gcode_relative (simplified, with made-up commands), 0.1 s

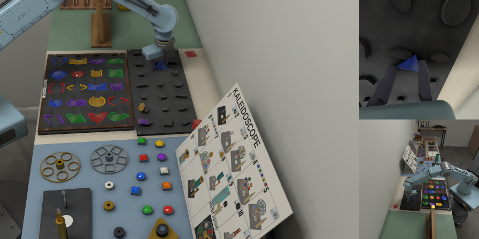R 680 -206 827, 13 6 -99, 96 -25 11, 41. Base. Camera -188 -1061 1672, 56 48 -68, 71 -70 8

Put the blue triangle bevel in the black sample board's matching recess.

G91 G1 X0.1 Y-0.5 Z0.2 A-0.1 B-0.1 C0.0 S35.2
